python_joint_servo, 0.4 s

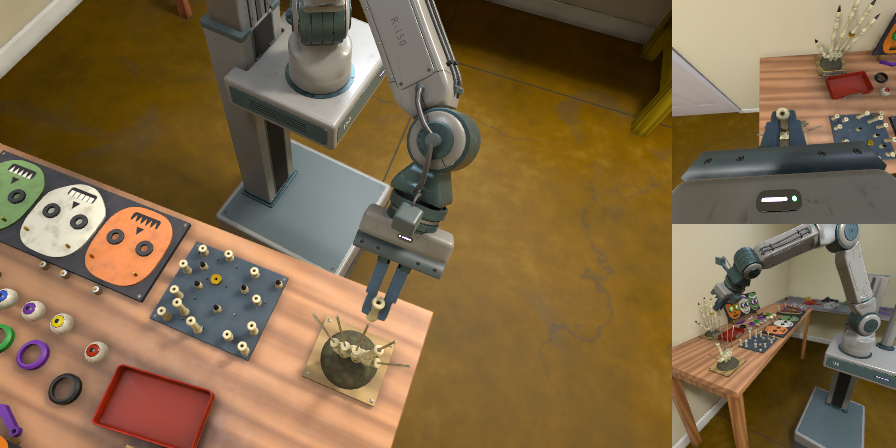R joints 56 25 15 90 -56 43 -107, 444 -526 298, 5 -70 -71, -99 -11 4, 11. Torso joints 489. Base. Camera 474 -728 871, -20 43 -88, 88 48 3
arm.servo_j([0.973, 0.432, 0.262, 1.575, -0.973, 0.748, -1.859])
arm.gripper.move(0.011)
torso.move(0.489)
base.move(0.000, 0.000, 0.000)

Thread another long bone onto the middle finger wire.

arm.servo_j([0.970, 0.465, 0.239, 1.589, -1.003, 0.699, -1.817])
arm.gripper.move(0.000)
